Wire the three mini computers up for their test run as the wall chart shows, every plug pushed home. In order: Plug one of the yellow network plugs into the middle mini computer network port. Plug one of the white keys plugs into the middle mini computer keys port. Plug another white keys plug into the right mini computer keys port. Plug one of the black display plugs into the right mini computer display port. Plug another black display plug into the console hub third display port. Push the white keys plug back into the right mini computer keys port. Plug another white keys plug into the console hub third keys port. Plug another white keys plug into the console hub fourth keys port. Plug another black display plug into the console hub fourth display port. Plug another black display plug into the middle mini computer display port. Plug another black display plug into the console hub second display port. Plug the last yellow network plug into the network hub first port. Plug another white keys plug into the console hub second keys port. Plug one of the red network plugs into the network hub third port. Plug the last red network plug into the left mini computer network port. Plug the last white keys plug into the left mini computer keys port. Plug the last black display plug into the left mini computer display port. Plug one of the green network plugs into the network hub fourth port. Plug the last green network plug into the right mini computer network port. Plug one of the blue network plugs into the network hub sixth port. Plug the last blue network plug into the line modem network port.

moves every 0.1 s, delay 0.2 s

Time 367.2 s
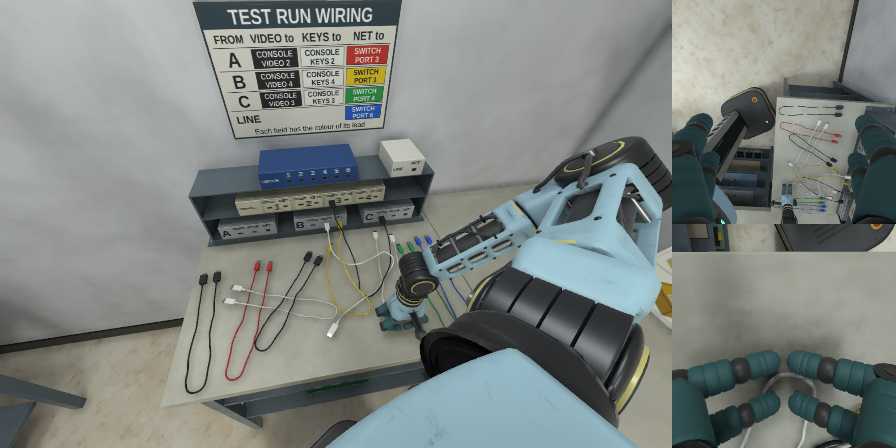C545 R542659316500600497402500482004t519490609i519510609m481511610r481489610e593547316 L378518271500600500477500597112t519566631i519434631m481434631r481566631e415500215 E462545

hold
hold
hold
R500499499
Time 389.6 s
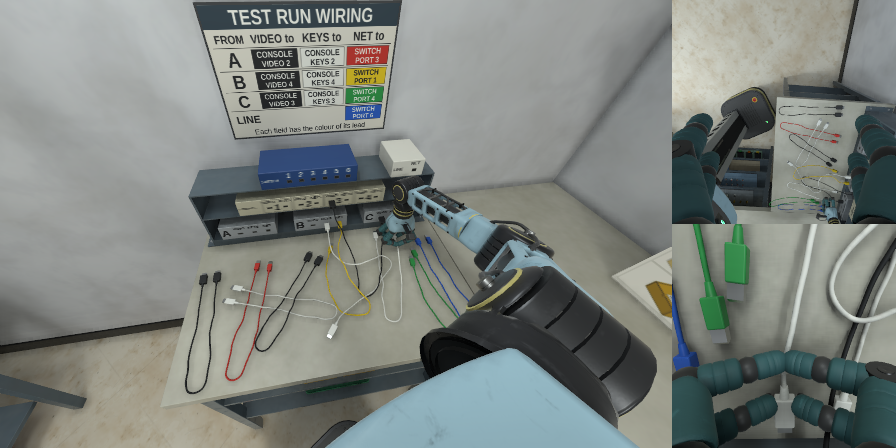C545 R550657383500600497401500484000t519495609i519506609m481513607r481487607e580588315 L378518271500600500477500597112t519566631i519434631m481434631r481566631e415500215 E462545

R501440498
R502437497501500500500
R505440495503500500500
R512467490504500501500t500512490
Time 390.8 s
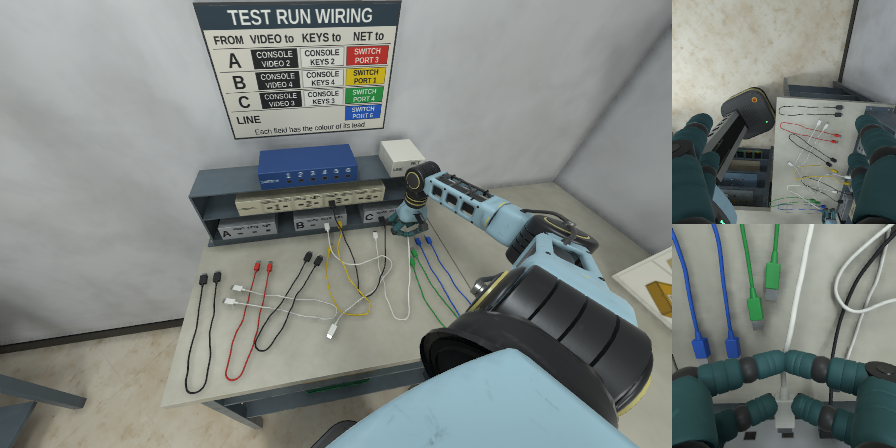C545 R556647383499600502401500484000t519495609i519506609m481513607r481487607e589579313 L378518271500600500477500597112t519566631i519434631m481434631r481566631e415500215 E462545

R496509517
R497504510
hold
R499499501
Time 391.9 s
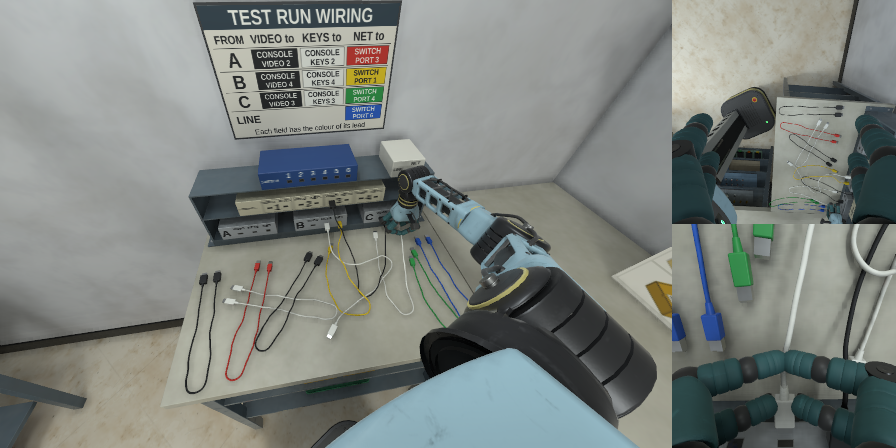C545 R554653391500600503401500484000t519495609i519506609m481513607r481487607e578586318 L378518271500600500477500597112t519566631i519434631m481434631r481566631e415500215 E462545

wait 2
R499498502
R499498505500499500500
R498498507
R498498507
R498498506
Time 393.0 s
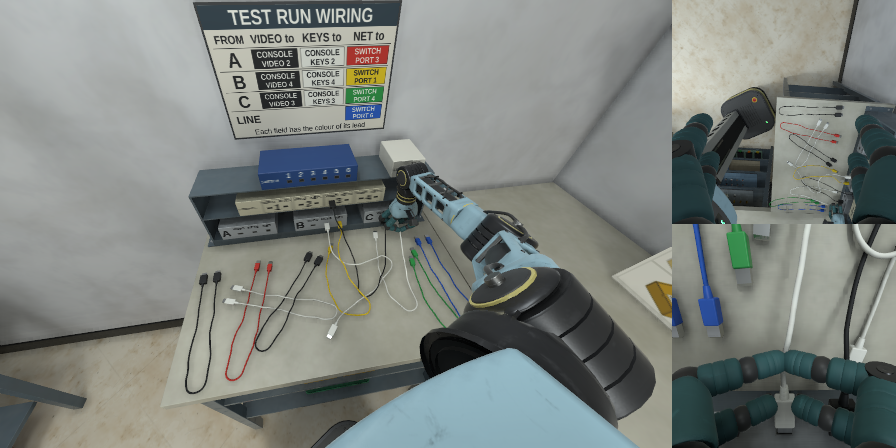C545 R553652395499600502401500483000t519495609i519506609m481513607r481487607e574586320 L378518271500600500477500597112t519566631i519434631m481434631r481566631e415500215 E462545

R498499509
R498499510
R498500509
R498499507
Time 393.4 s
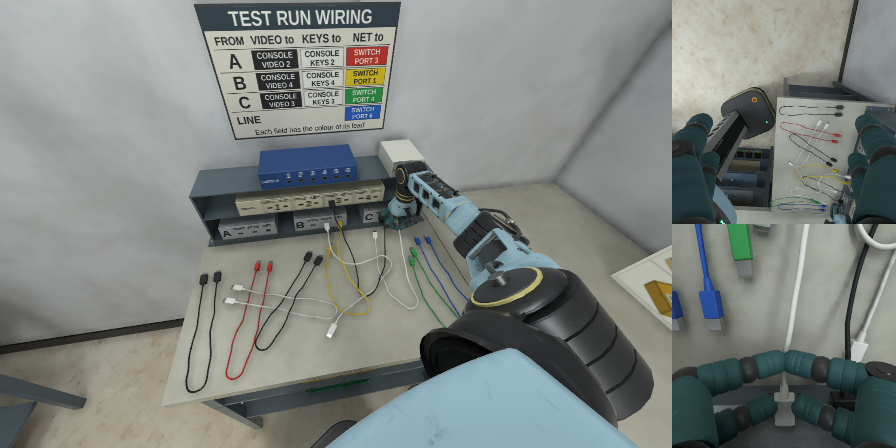C545 R553652398499600503401500483000t519495609i519506609m481513607r481487607e571586323 L378518271500600500477500597112t519566631i519434631m481434631r481566631e415500216 E462545

R499499506
R500499503
R500499499
R500499498
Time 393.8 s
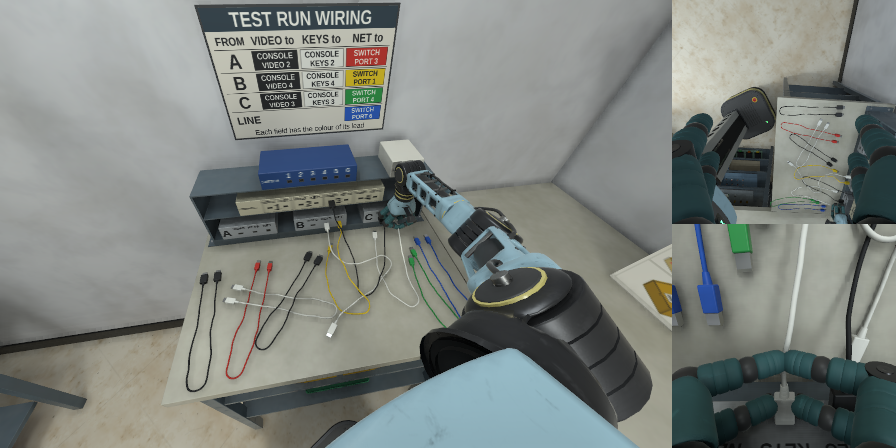C545 R553652399500600503401500483000t519495609i519506609m481513607r481487607e569586325 L378518271500600500477500597112t519566631i519434631m481434631r481566631e415500217 E462545

R500499499
hold
hold
hold
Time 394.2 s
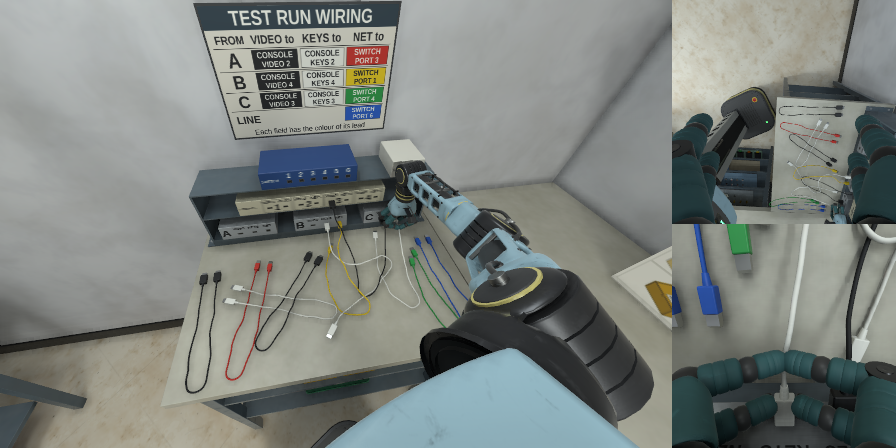C545 R553652397500600503401500483000t519495609i519506609m481513607r481487607e571586322 L378518271500600500477500597112t519566631i519434631m481434631r481566631e415500216 E462545

hold
R500499499
hold
hold
hold
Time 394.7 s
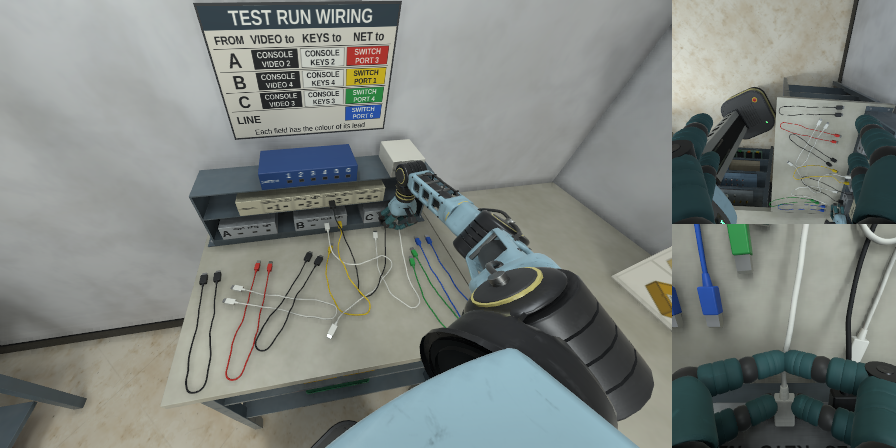C545 R553652397500600503401500483000t519495609i519506609m481513607r481487607e572586322 L378518271500600500477500597112t519566631i519434631m481434631r481566631e415500215 E462545

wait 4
Rt500511490i500483484m500484488
Rt500505493i500490490m500489492r500511492
Rt500494498i500503497m500498498r500501498
Rt500488500i500512500m500505501r500495501
Rt500487502i500513502m500505502r500495502
Rt500492502i500510502m500505502r500495502
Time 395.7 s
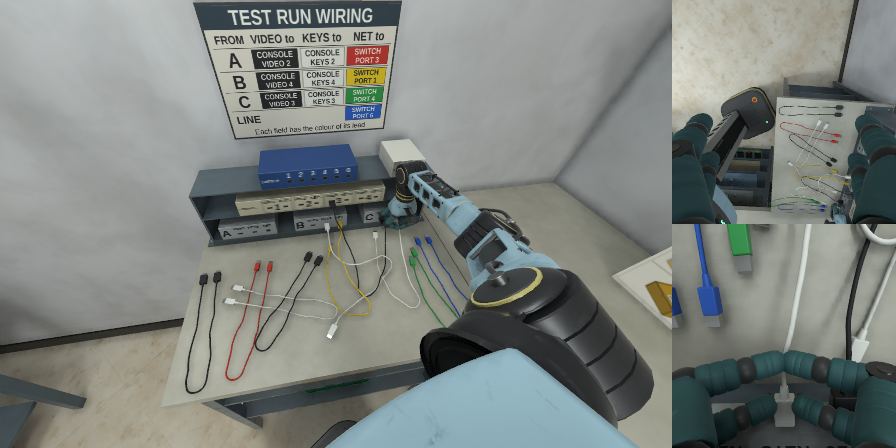C545 R553652397500600503401500483000t519493607i519506608m481513607r481487608e572586322 L378518271500600500477500597112t519566631i519434631m481434631r481566631e415500215 E462545

Rm500503501r500497501
Ri500501500m500501500r500499500
R500497497
R500491497
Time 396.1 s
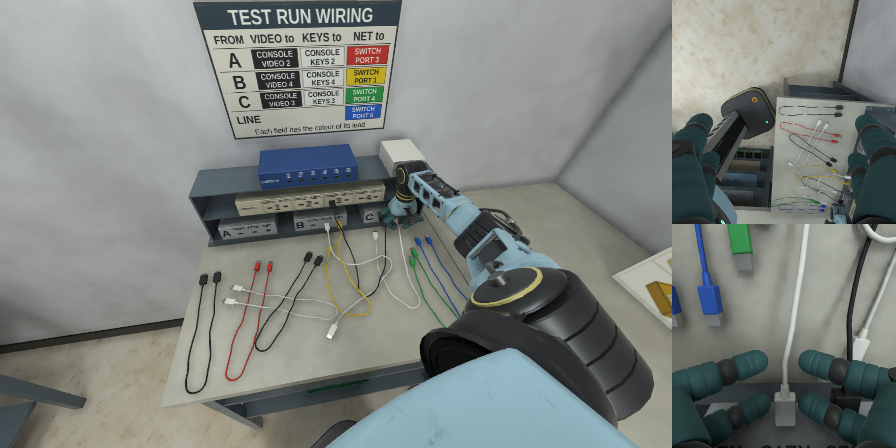C545 R553652397499600503401500483020t519482609i519518609m481519609r481481609e572585321 L378518271500600500477500597112t519566631i519434631m481434631r481566631e415500215 E462545

R501485494t500501500m500499500r500501500
R503482484t500503498i500497498m500497498r500504498
R505478474t500501500i500499500m500499500r500501500
R505467470
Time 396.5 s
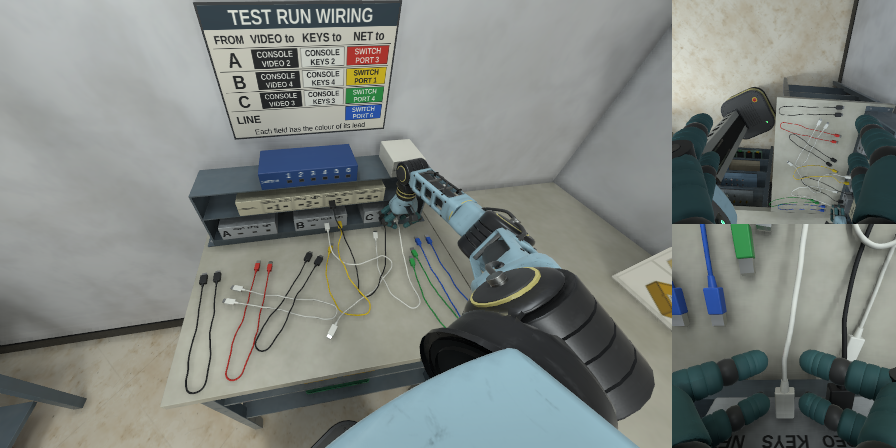C545 R553649396500600503401500483020t519482609i519518609m481518609r481482609e573585321 L378518271500600500477500597112t519566631i519434631m481434631r481566631e415500215 E462545

R503453472m500500501
R496440479
R484437484497502500500
R462452483494508500500
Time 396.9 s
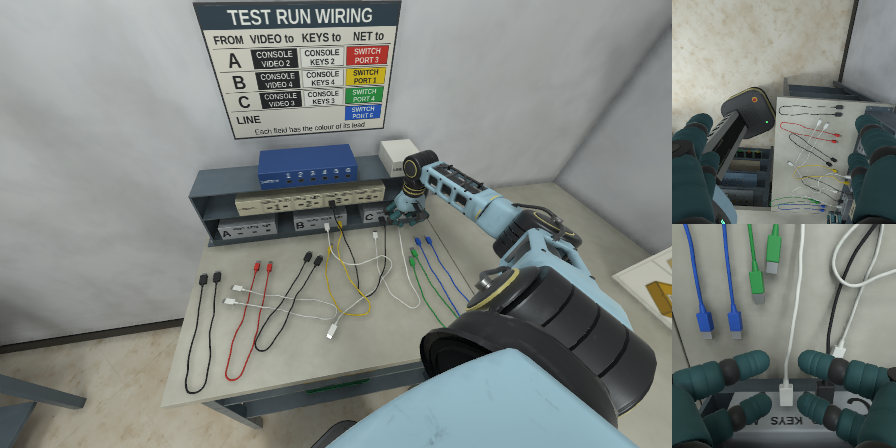C545 R554637388500600504401501484018t519483609i519517609m481518609r481483609e585580316 L378518271500600500477500597112t519566631i519434631m481434631r481566631e415500215 E462545

R445476480491513500500
R443509481492512500500
R452535484495507500500
R469553489498503500500
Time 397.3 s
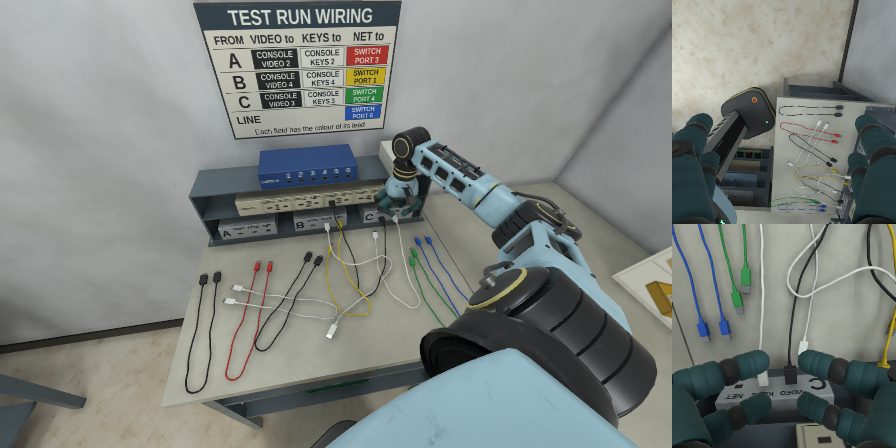C545 R542623382500600498400500493018t519483609i519517609m481517609r481483609e585576318 L378518271500600500477500597112t519566631i519434631m481434631r481566631e415500215 E462545

R483558492
R493554495
R497547496
R498536498
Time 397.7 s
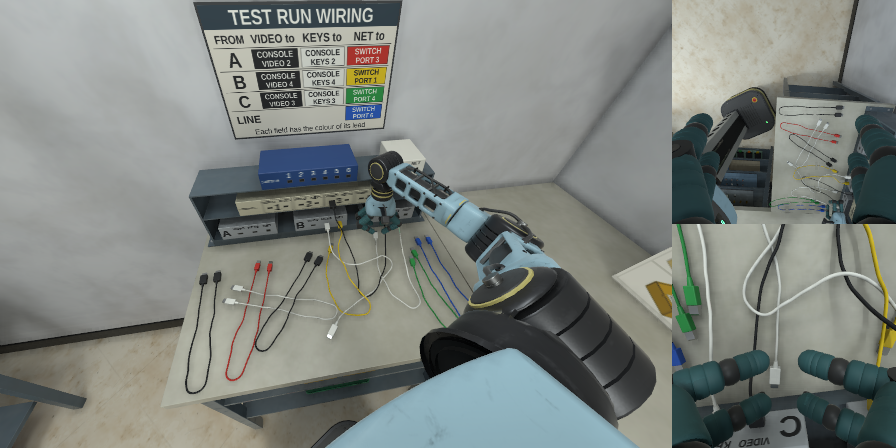C545 R532641378501600494400501497018t519483609i519517609m481517609r481483609e576585319 L378518271500600500477500597112t519566631i519434631m481434631r481566631e415500215 E462545

R498526498
R499514498
R500506498
hold
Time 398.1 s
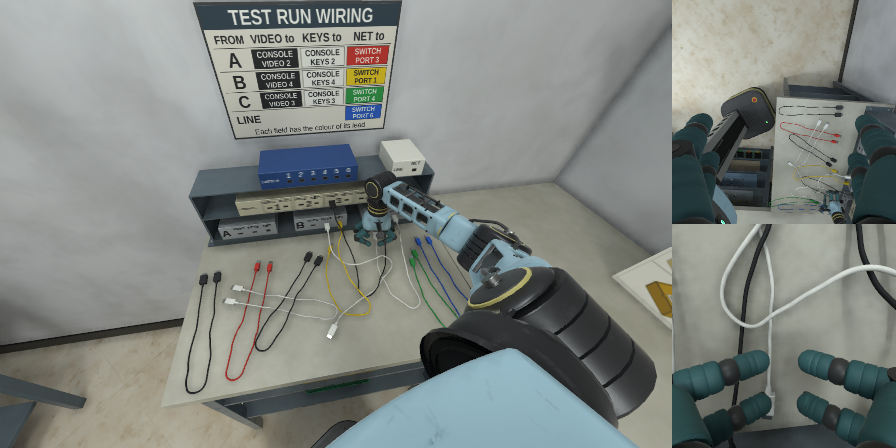C545 R531653378500600494400500497018t519483609i519517609m481517609r481483609e573590318 L378518271500600500477500597112t519566631i519434631m481434631r481566631e415500215 E462545

hold
hold
R499505499499503500500t500501500i500499500m500499500r500501500
R499512499499506500500t500503498i500496498m500496498r500504498
R500516500499506500500t500501500i500499500m500499500r500501500
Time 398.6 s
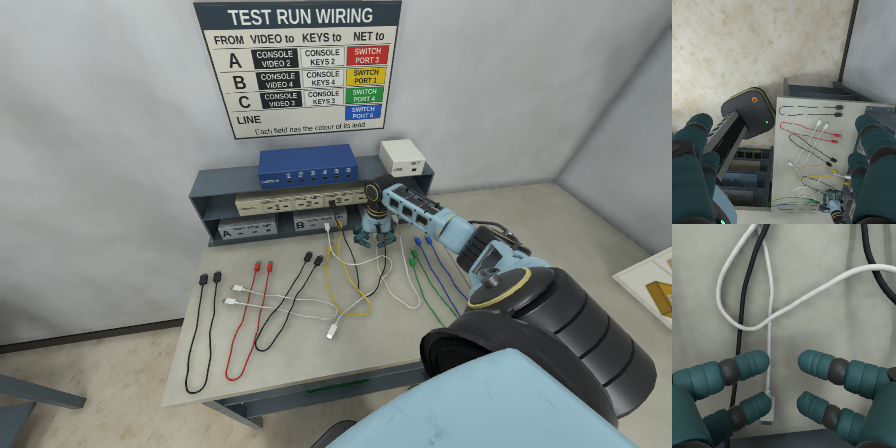C545 R531654378500600495400500497018t519483609i519517609m481517609r481483609e573591318 L378518271500600500477500597112t519566631i519434631m481434631r481566631e415500215 E462545

R503516500t500502499i500496498m500496498r500504498
R507512501t500500501i500500501m500500501r500500501
R510509501
R511506501
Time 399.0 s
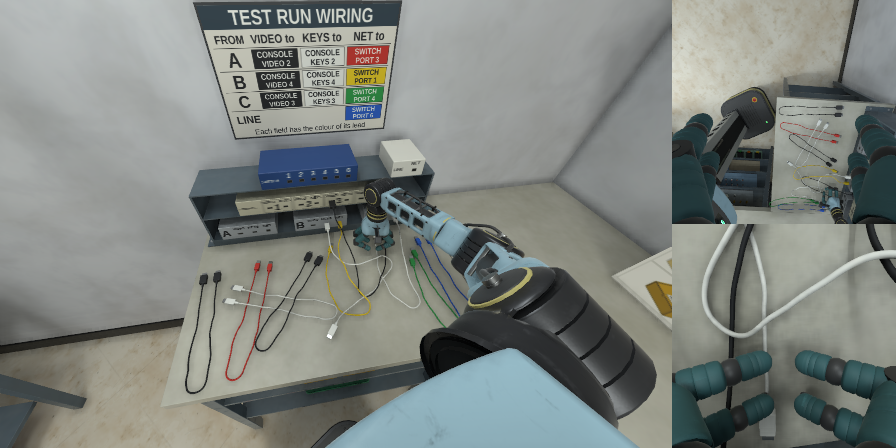C545 R531659378500600493400500503014t519485609i519515608m481515608r481485608e571592317 L378518271500600500477500597112t519566631i519434631m481434631r481566631e415500215 E462545

R509505501
R506505501
R503506500
hold
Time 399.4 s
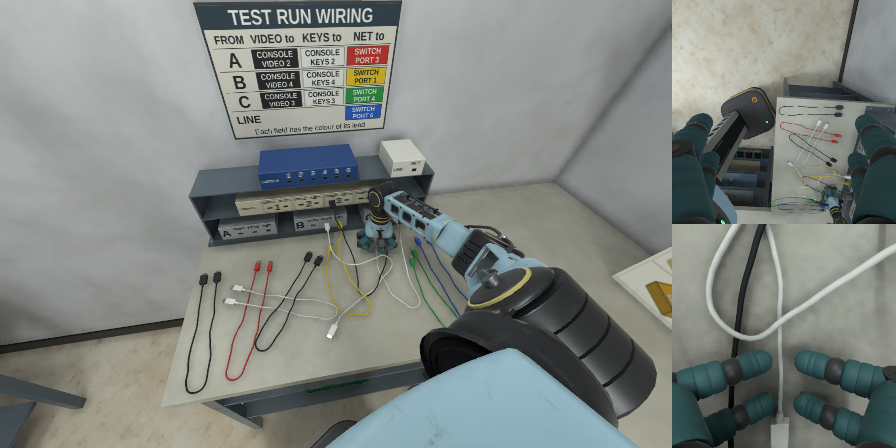C545 R534662379500600493400500503014t519485609i519515609m481515609r481485609e571593317 L378518271500600500477500597112t519566631i519434631m481434631r481566631e415500215 E462545

hold
hold
Rt500505500i500495500m500496501r500504501
hold
Rt500505500i500495500m500496501r500505501
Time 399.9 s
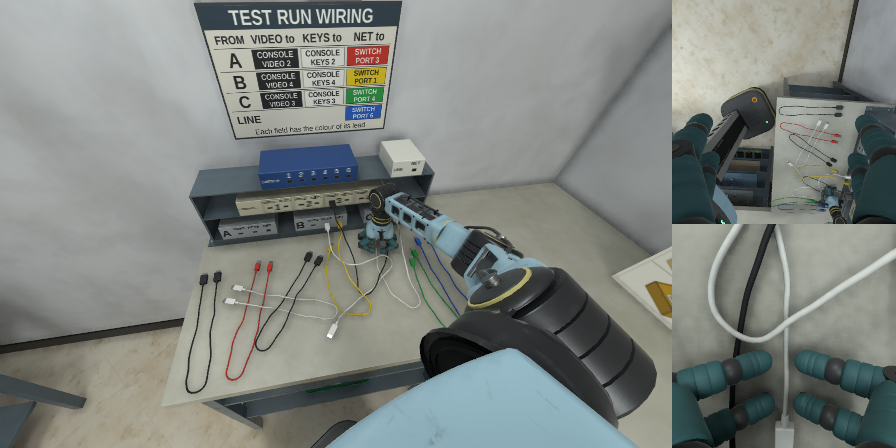C545 R535663379500600494400500503014t519485609i519515609m481515609r481485609e571593317 L378518271500600500477500597112t519566631i519434631m481434631r481566631e415500215 E462545

Rt500505500i500495500m500495500r500505500
Rt500505500i500495500m500495500r500505500
Rt500505500i500495500m500495500r500505500
Rt500505500i500495500m500496501r500504501
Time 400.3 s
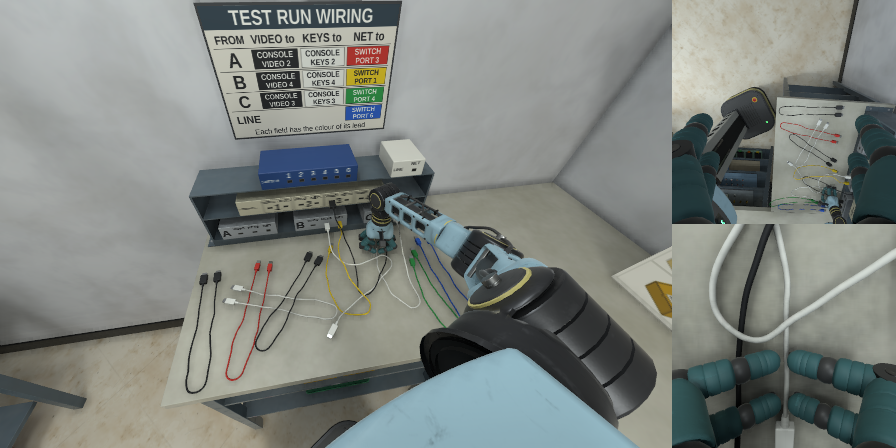C545 R535663379500600494400500503002t519491609i519509609m481510609r481491609e571593317 L378518271500600500477500597112t519566631i519434631m481434631r481566631e415500215 E462545

Rt500506499i500495499m500495500r500505500
Rt500506499i500494499m500495500r500505500
Rt500503497i500496496m500497497r500503497
Rt500507494i500489491m500490493r500510493
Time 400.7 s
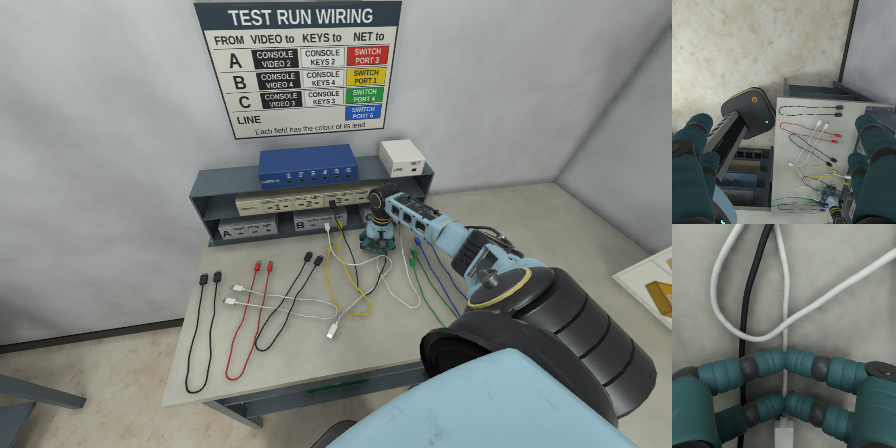C545 R535663380500600494400500503000t519495611i519507611m481507610r481493610e571593317 L378518271500600500477500597112t519566631i519434631m481434631r481566631e415500215 E462545

Rt500511490i500483485m500485487r500515487
Rt500512489i500482484m500484486r500516486
hold
R499502498
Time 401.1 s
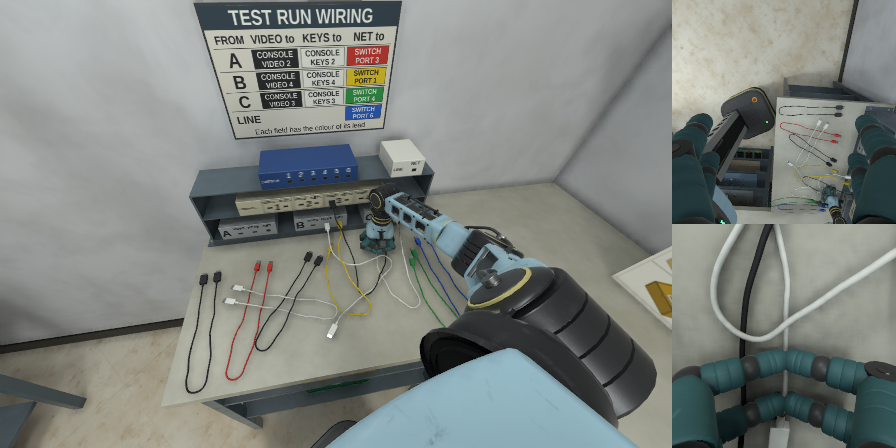C545 R535663380500600494400500503000t519496610i519506610m481506609r481494609e571593317 L378518271500600500477500597112t519566631i519434631m481434631r481566631e415500215 E462545

R496503497499500501500
R492503496
R487503494
R484503492
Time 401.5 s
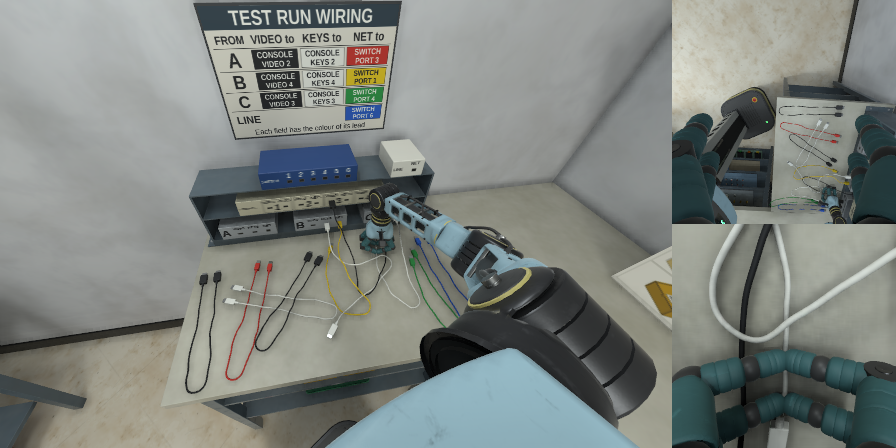C545 R534663379500600494400500503000t519496610i519506610m481506609r481494609e571593317 L378518271500600500477500597112t519566631i519434631m481434631r481566631e415500215 E462545

R482503489
R484503486499500500500
R487503483498502500500m500485487
R491503480498503500500
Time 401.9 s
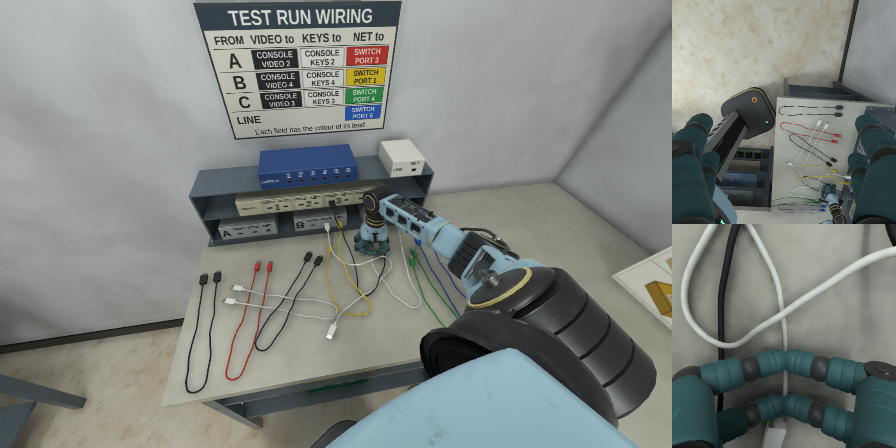C545 R529663377499600494400500504000t519496610i519506610m481506609r481494609e570594317 L378518271500600500477500597112t519566631i519434631m481434631r481566631e415500215 E462545

R494503478
R497503478
R499503480
R500503484t500509491i500485487m500487489r500513489
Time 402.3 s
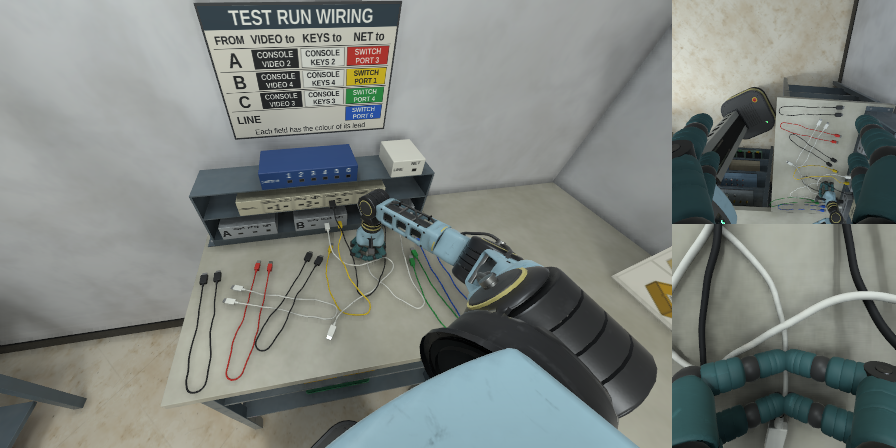C545 R526663371499600493400500506000t519496610i519506610m481506609r481494609e572595315 L378518271500600500477500597112t519566631i519434631m481434631r481566631e415500215 E462545

R500503489t500499495i500496493m500498495r500503495
Rt500491498i500510498m500510500r500490500
R500502496t500487500i500515500m500515501r500485501
Rt500489501m500516502r500483502
